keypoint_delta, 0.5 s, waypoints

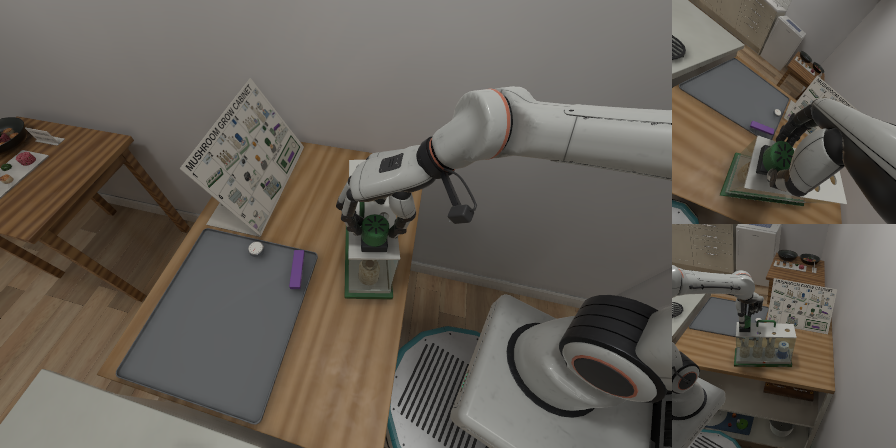R 59 514 345, 1 100 0, -96 1 28, 51, tips 21 27 177, 34 98 178, 9 100 178, -14 57 94, -30 55 84. Base. Camera 791, -3 82 57, 100 4 0

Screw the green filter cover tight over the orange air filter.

R500502500479500495521500505t502528494i498487497m499488496r500500492l501502493 B500500500
